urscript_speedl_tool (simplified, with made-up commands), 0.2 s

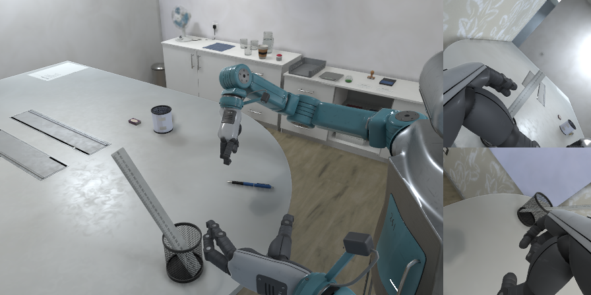R 21 516 800, 1 100 -1, -29 0 -96, 27, tips 16 18 107, 16 76 108, 6 43 74. L 39 373 393, -4 12 99, 99 -10 5, 96, tips 15 12 123, 21 -106 124, 4 -106 125. Camera 642, -1 51 86, 100 1 0

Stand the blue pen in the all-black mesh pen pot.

right: speedl(in_tool([0.014, -0.147, 0.113, 0.02, 0.64, -0.13]), a=5)
right: rq_move(183)
right: set_thumb([0.000, 0.000, 0.000])
right: set_index([0.000, 0.000, 0.000])
right: set_middle([0.000, 0.000, 0.000])
left: speedl(in_tool([0.000, 0.000, 0.000, 0.00, 0.00, 0.00]), a=5)
left: rq_move(0)
left: set_thumb([0.000, 0.000, 0.000])
left: set_index([0.000, 0.000, 0.000])
left: set_middle([0.000, 0.000, 0.000])
